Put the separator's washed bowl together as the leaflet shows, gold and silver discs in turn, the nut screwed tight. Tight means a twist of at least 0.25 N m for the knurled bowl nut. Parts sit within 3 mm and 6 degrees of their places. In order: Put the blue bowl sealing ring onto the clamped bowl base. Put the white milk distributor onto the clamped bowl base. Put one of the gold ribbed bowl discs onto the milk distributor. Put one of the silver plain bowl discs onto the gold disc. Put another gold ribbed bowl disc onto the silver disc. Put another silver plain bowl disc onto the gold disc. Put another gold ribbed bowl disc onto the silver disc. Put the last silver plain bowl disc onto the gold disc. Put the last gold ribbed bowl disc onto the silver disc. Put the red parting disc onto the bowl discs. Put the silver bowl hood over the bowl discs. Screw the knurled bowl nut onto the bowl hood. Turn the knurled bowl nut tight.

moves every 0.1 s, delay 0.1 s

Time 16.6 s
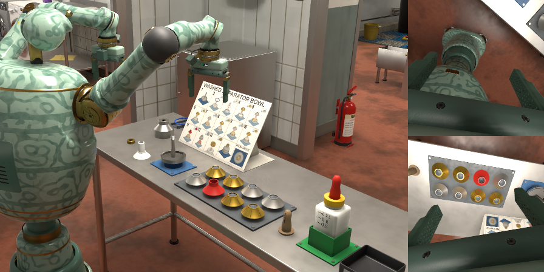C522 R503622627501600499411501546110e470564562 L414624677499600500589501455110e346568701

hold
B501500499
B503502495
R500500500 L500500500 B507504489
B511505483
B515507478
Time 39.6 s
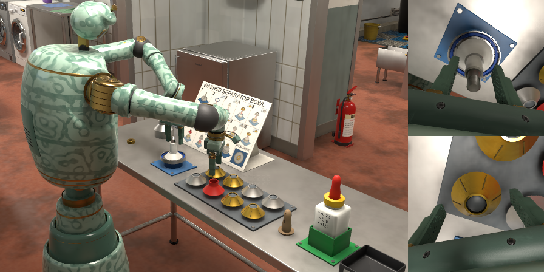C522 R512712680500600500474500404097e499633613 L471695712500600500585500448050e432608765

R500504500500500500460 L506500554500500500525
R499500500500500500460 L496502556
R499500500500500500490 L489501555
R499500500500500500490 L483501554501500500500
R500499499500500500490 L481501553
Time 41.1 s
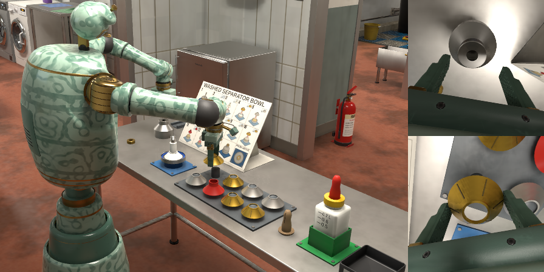C522 R509701682500600500473500404079e500627612 L453695789500600499585500447075e387613802

R460470525
R455479527e501482530
R453488529e499487536
R452493529e497491539
R454496528
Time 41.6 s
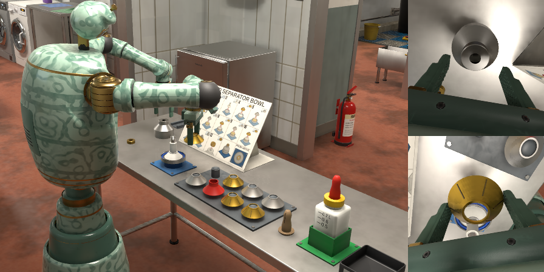C522 R488686695500600500473500404079e501617626 L453695790500600500585500447075e387613802

R458498526
R468499520
R479499513
R490500505
R497500501
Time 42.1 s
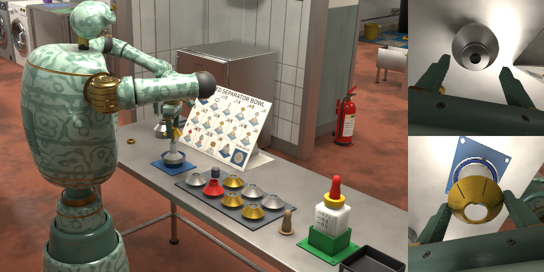C522 R469685708500600500473500404079e498614643 L453695790500600500585500447075e387613802

hold
hold
R502508499
R504518499
R504530499
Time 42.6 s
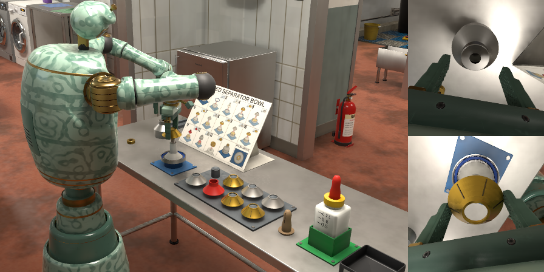C522 R468688708500600500473500404079e498615644 L453695790500600500585500447075e387613802

R502537500
R500535500
R499529499
R500520499
R500513500500500500518
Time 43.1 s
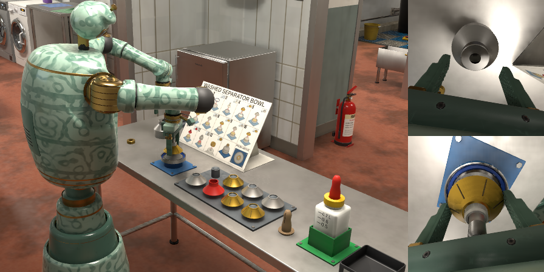C522 R469705707500600500473500404079e497628644 L453695790500600500585500447075e387613802

R500506500
hold
hold
hold
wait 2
R500490497
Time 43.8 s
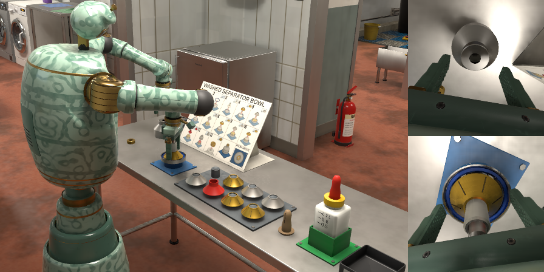C522 R469708708500600500473500404097e496630644 L453695790500600500585500447075e387613802

R503481492
R512482478500502500500
R521489462500503500500
R525495453500505500500
R526499452500507500500
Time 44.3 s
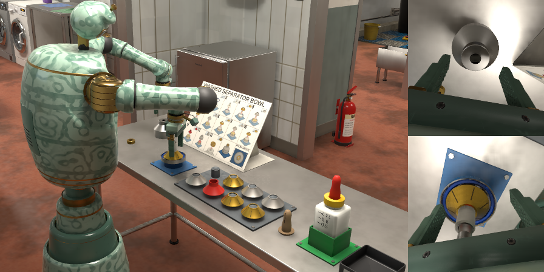C522 R474701699500600500471500404097e500625634 L453695790500600500585500447075e387613802

R526502452500507500500
R525504453500506500500
R524505455499505500500
R522504460499504500500
R516503470499503499500
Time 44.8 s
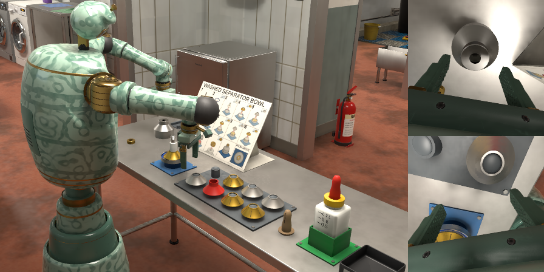C522 R488702673500600501460500408097e499624605 L453695790500600500585500447075e386613802

R510502481500502499500
R504501491500501500500
R501500497
hold
hold
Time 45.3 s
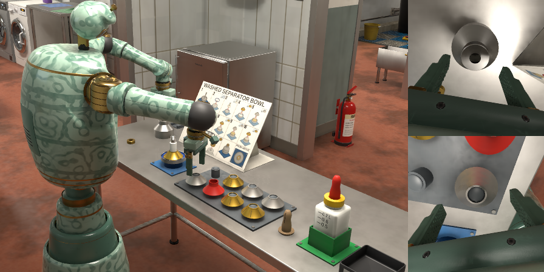C522 R493703664500600501457500410097e496625595 L453695790500600500585500447075e386613802

R500514500
R500528500
R499529500
R499522500
R499512500
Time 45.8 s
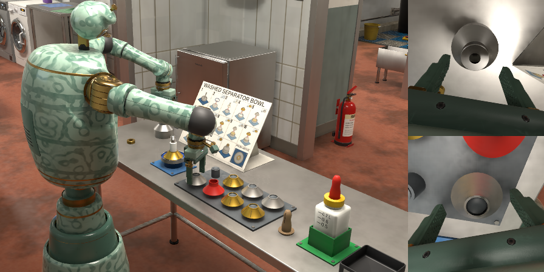C522 R493714664500600500458500409097e496629597 L453695790500600500585500447075e387613802

R500505500
hold
hold
R499499500500500500460
R499499499500500500460
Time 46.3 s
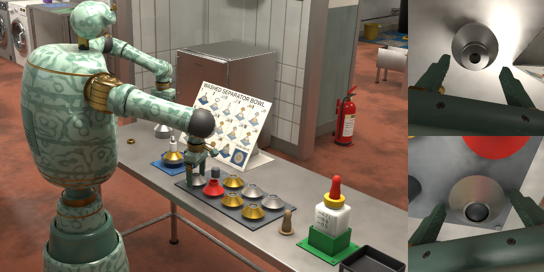C522 R493716664500600500457500410092e496631598 L453695790500600500585500447075e387613802

R500499499500500500460
R500499500500500500490
R500498500500500500490
R499489500500500500490
R499476501
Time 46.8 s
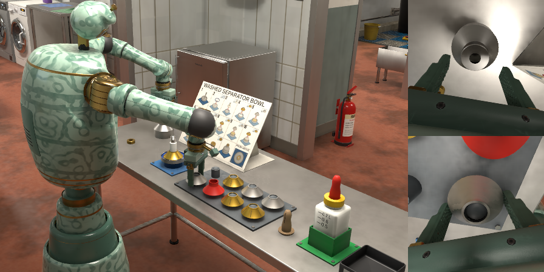C522 R493715664500600500457500410077e496631598 L453695790500600500585500447075e387613802

R496463506
R492454512
R487455522499500500500
R482460532e510474533
R477470539
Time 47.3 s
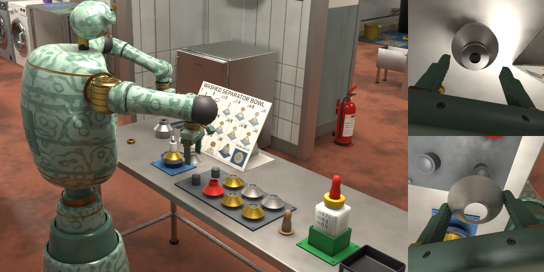C522 R489694671500600500457500410077e498621600 L453695790500600500585500447075e387613802

R475478543
R474486546
R474492547
R474495546
R476497542
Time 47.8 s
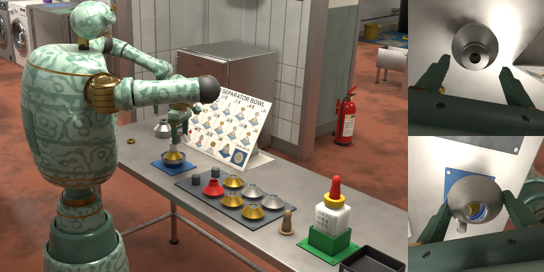C522 R476686695500600499457499410077e501613627 L453695790500600500585500447075e387613802

R483499530
R489500519
R495500509
hold
hold
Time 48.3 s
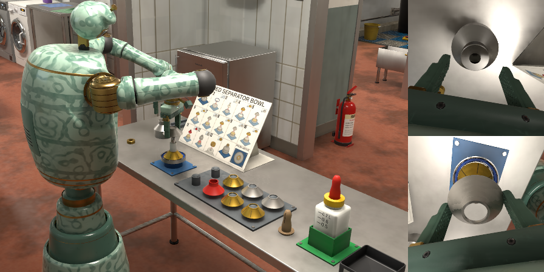C522 R469685708500600500457500410077e498613644 L453695790500600500585500447075e387613802

hold
hold
R499508500
R500518500
R500530500
R500537500
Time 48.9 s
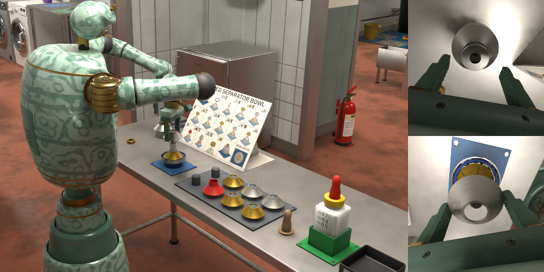C522 R469691708500600500457500410077e498616644 L453695790500600500585500447075e387613802

R500535500
R500530500
R499521499
R499512499500500500519
R500505500
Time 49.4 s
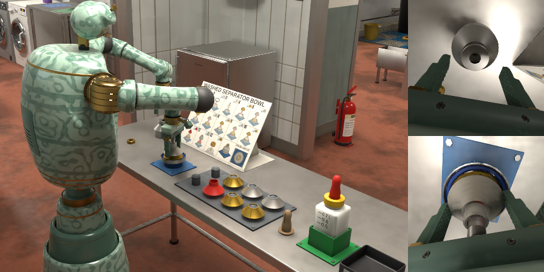C522 R469707707500600500457500410077e497628645 L453695790500600500585500447075e387613802

hold
hold
R499500499
hold
hold
R500499500
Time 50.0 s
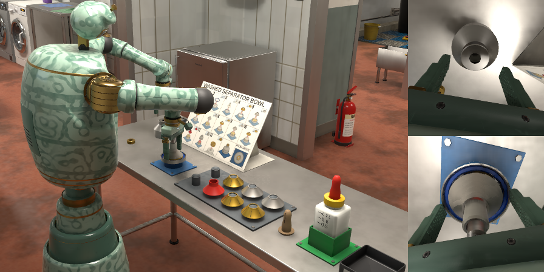C522 R469708708500600500457500410096e496629645 L453695790500600500585500447075e387613802

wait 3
R502490498
R507481494500499500500
R520481483
R534487473500499500500
R542493467501497500500
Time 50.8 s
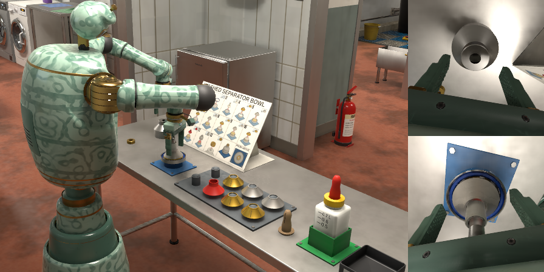C522 R473702704500600500458500409096e498625640 L453695790500600500585500447075e387613802

R544498466500495500500
R543501466500495500500
R544502466500495500500
R543503466500496499500
R543503466500497499500
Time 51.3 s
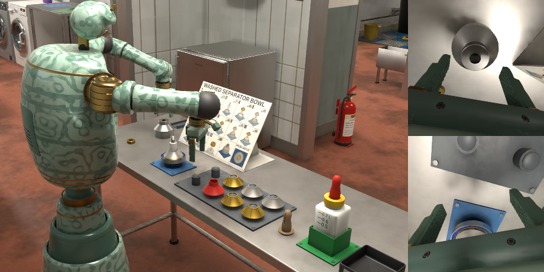C522 R497701686499600500465500406096e501624617 L453695790500600500585500447075e386613802

R544503466500497500500
R543503467500497500500
R540503468500497499500
R536503471500497499500
R528502479
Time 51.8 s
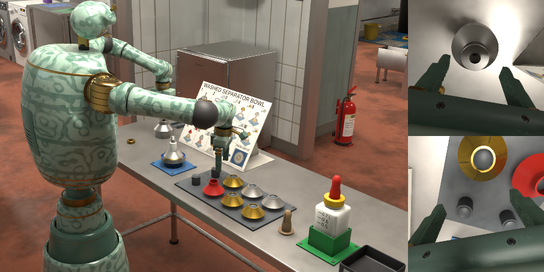C522 R520703668499600500471500404096e498626602 L453695790500600500585500447075e386613802

R518501487500498499500
R508500493
hold
hold
hold
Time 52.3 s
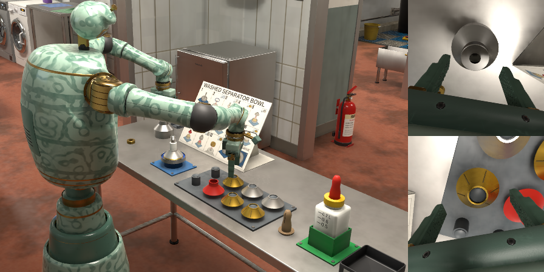C522 R528703661500600500474501403096e497627599 L453695790500600500585500447075e387613802

hold
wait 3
R499514500
R498528499e501510507
R499529498499501500500
R499521499
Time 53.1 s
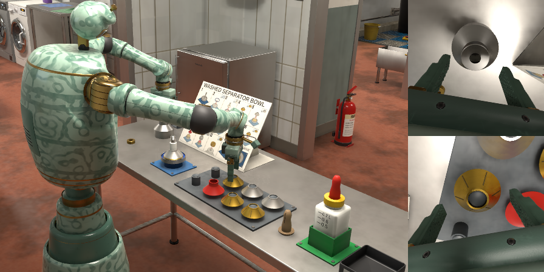C522 R528710661500600500474500403096e497629600 L453695790500600500585500447075e387613802

R499512500500500500500
R499505500
hold
hold
R500499500500500500460
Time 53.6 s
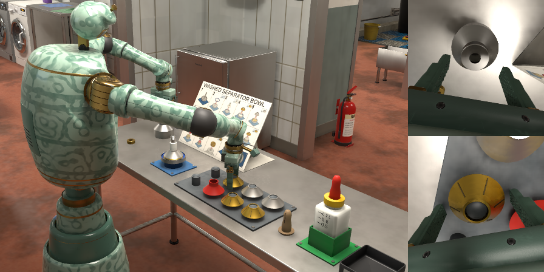C522 R528716661500600500474499404096e497632602 L453695790500600500585500447075e387613802

R500499500500500500460
R500499500501500500460
R500500500501500500490
R500498499500500500490
R499488500500500500490
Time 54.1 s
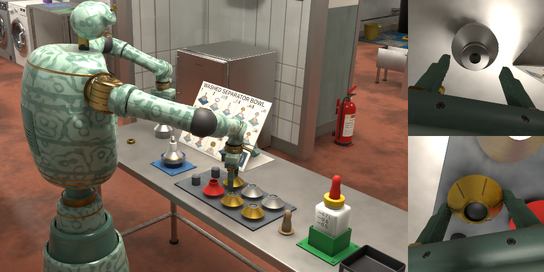C522 R528716661500600500474500404079e497632602 L453695790500600500585500447075e387613802

R498476501
R494462504
R488453508
R478454516499500500500
R469460523
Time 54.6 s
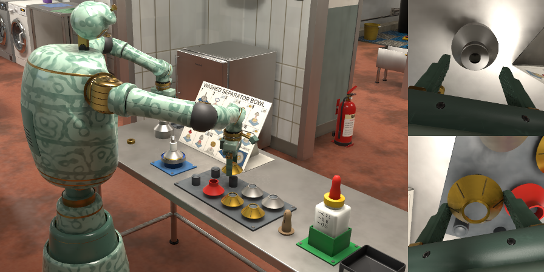C522 R526701663500600501473501404079e497625599 L453695790500600500585500447075e387613802

R463471528
R459478532
R456487533e506487527
R455492534
R455496534
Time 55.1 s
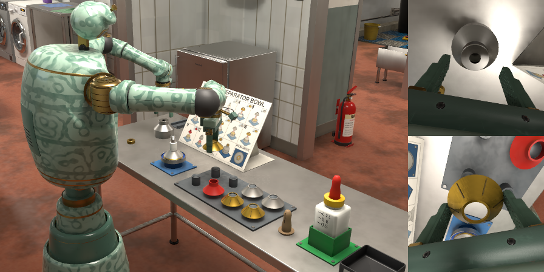C522 R506686678501600500473500404079e500617608 L453695790500600500585500447075e387613802

R455498534
R456499534
R456499534
R458499532500500501500
R462499529
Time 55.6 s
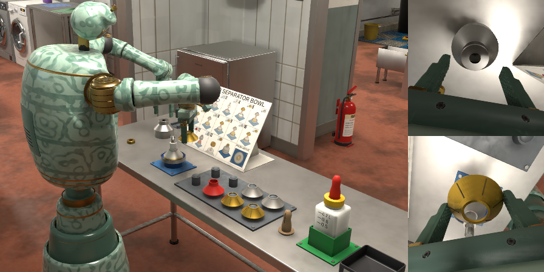C522 R482685697501600500473500404079e501614629 L453695790500600500585500447075e387613802

R472499522
R481499514
R491499506
hold
hold
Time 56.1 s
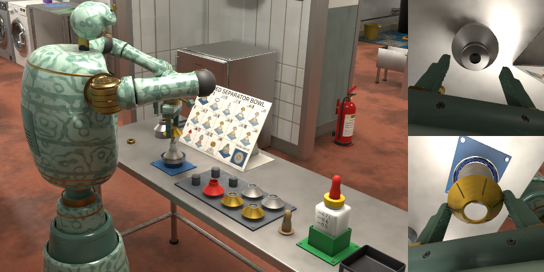C522 R469685707500600500473500404079e498613644 L453695790500600500585500447075e387613802

hold
R499500500
hold
R499504500
R500512500
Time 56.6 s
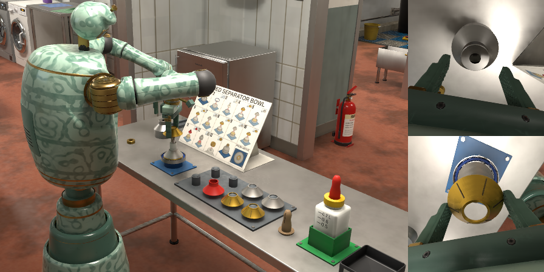C522 R469685708500600500473500404079e498613644 L453695790500600500585500447075e386613802

R500524500
R500535500
R500537500
R500534500
R499525499
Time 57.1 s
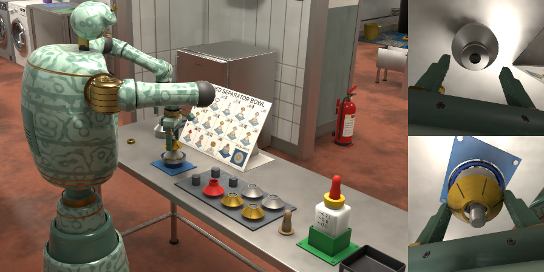C522 R469701708500600499473499404079e497623645 L453695790500600500585500447075e386613802

R499516500
R499509500500500500518
hold
hold
hold
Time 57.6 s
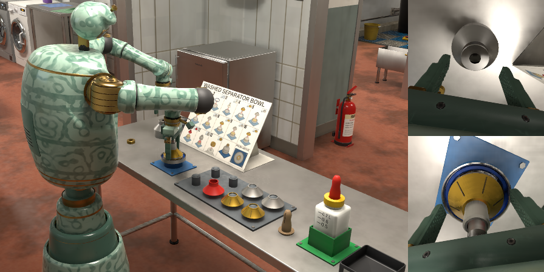C522 R469708708500600500473499404097e496629646 L453695790500600500585500447075e386613802

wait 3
R502490497
R507481493500499500500
R520481482
R534486471500499500500
R541492465501498500500
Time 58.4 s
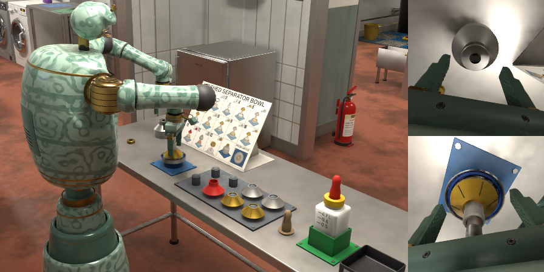C522 R473702704500600500474500403097e499625640 L453695790500600500585500447075e386613802

R541498464500496500500
R541500463500496500500
R542501463500496499500
R542502463500497499500
R541503464500497500500
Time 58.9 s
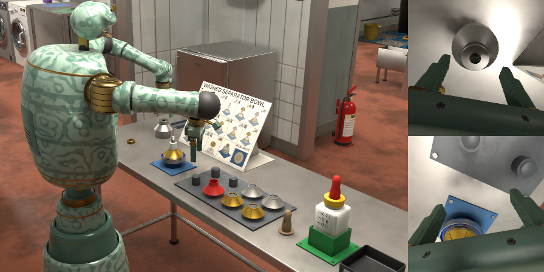C522 R495700684500600501480500402097e501624615 L453695790500600500585500447075e386613802

R542503464
R542502464499498499500
R541502464499497499500e494498478
R542503464500497499500e494499481
R542502464500498499500e494501483
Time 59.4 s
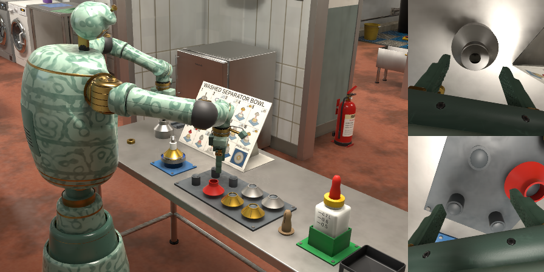C522 R518702665500600500485500401097e498625599 L453695790500600500585500447075e386613802

R541502464500498500500e495503487
R539502466500497500500e497503492
R535502470500497499500e498503496
R527501477e500502500
R518501485
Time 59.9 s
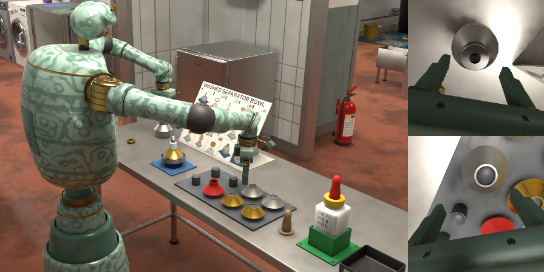C522 R540703646499600500490500401097e495626593 L453695790500600500585500447075e386613802

R508501493
hold
hold
hold
R499514499
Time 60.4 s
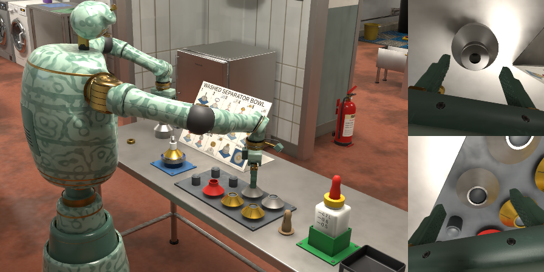C522 R544704642500600500490500400097e495626593 L453695790500600500585500447075e387613802

R498527499
R498528499
R499521500
R500512500
R500505500
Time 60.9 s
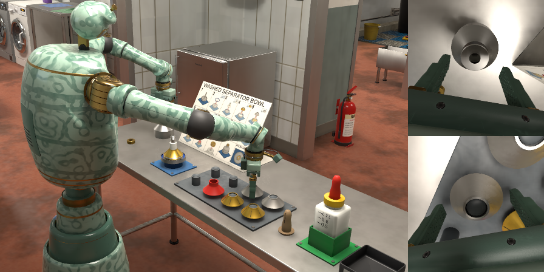C522 R544715641500600500490500400097e495632596 L453695790500600500585500447075e387613802

R500501500
hold
hold
R500499500500499500460
R500499500500499500460
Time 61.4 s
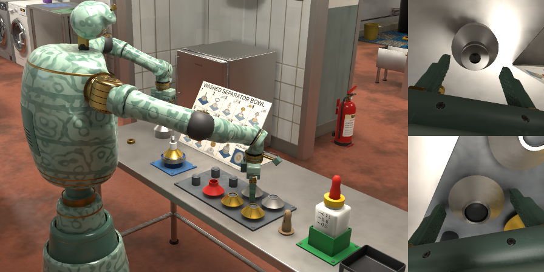C522 R544716641500600500490500400097e495632596 L453695790500600500585500447075e387613802

R499500500500500500460
R499500500500501500490
R499498500500500500490
R499488500500500500490
R499475501
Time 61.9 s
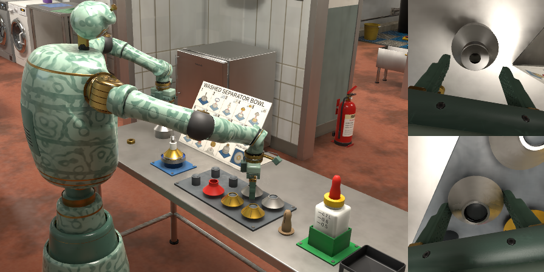C522 R544715641500600500491500400079e495632596 L453695790500600500585500447075e387613802

R494462504
R488453509
R479454517e500476493
R471460525
R464470529
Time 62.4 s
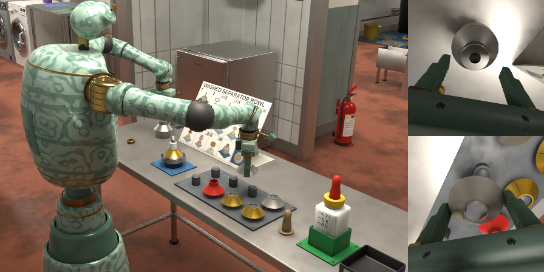C522 R538694647501600500490500400079e495623591 L453695790500600500585500447075e387613802

R460479533
R457487536
R457492537
R456496537
R457499536e508494529
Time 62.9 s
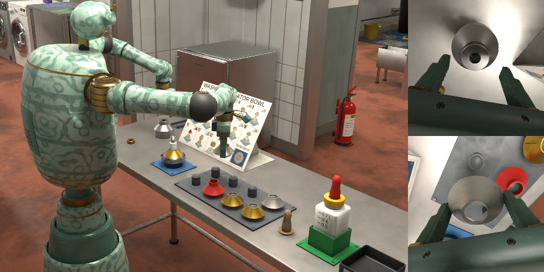C522 R516686666501600500490500400079e497617596 L453695790500600500585500447075e387613802

R457500536
R457499536
R456499537
R457499536
R457499536500499501500
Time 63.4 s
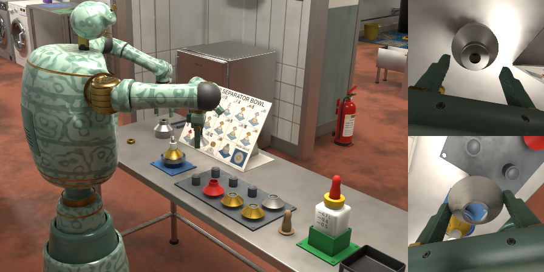C522 R493686686501600500490500400079e501615614 L453695790500600500585500447075e387613802

R457499536
R460499534
R464499531
R472499523
R481499515
